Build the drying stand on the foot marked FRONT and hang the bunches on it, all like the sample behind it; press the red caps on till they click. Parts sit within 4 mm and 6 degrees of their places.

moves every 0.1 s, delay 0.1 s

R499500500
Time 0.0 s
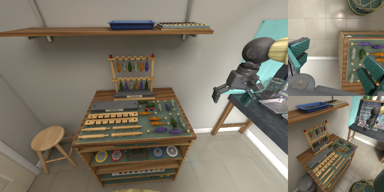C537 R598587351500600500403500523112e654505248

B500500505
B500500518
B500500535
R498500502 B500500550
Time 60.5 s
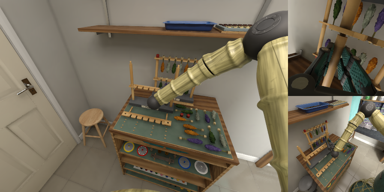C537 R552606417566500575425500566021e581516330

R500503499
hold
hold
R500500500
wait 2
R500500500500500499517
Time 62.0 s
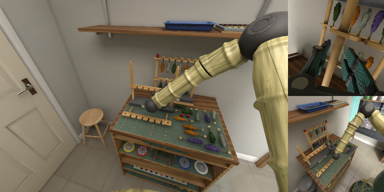C537 R546608410566502575425500566052e576515331

R488501488495505511500
R492504494493507515500
R495506496493507517500
R494506495493507516500
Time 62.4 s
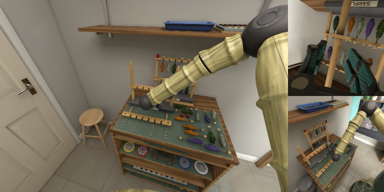C537 R542609406570519569431492572052e578513329

R491506494493508516500
R489507495494508516500
R490509496494508516500
R490510495494508516500
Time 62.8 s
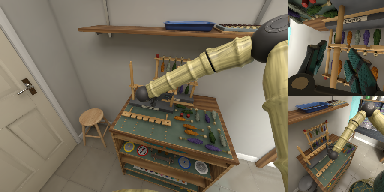C537 R538612404570542558443484581052e586517330

R489510495494508516500
R488511494494508515500
R487511494494508515500
R486512495494509516500e514520505
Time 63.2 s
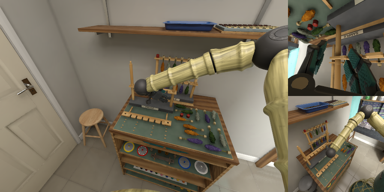C537 R533617402564563545458480589052e591523331

R486513495494509516500
R485514494495509516500
R485514494495509515500
R484514494495510515500
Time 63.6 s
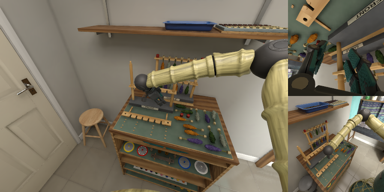C537 R526622399552580531476479595052e597531333

R483514494495510515500
R482515493495510515500
R481516493495510515500
R481516493495510515500
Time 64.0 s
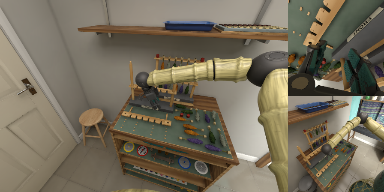C537 R519629396536592517495483598052e600540335

R481517493495510515500
R479517493495511515500
R478517492495511515500
R478516492496510514500e508527503
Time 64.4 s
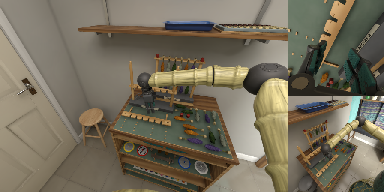C537 R509637393514599505517493598052e605552337

R481515493496509512500e508525502
R486511495497507509500e506519501
R491507497498504505500
R495504498499502503500
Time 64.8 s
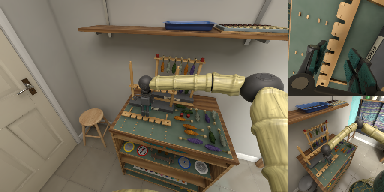C537 R503642391502600500527499596052e606559338

R498501499
hold
hold
hold
R500510500
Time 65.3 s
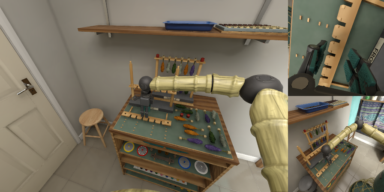C537 R502643391500600500528500596052e607561338

R502521500
R502526500
R501525500
R499519499
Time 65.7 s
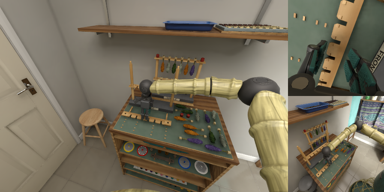C537 R502650391500600499528501596052e607565338

R499513500
R500507500
R500504500
hold
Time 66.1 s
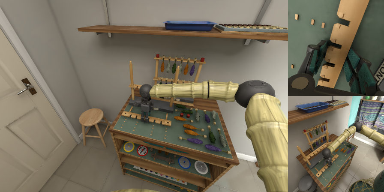C537 R502656391500600499528500596052e606568339

R500500499
R500499499500500500478
hold
R500500500
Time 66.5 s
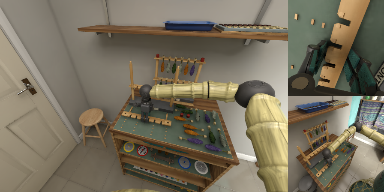C537 R502656391500600500528500596047e606568339

hold
R500499500
R500491500
R500480501
